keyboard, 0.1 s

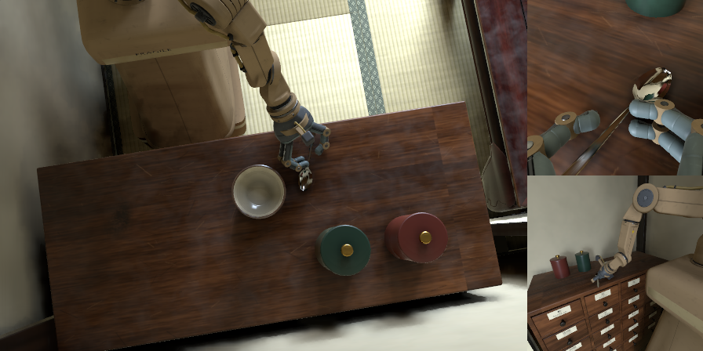R 106 1110 156, 44 65 -62, -81 0 -58, 23, tips 0 -20 108, 10 18 109, -10 17 108. Camera 1118, 1 99 11, 100 -1 0

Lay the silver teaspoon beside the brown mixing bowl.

> r3 x3 thumb 0 3 0 index 0 -2 0 middle 0 -1 0
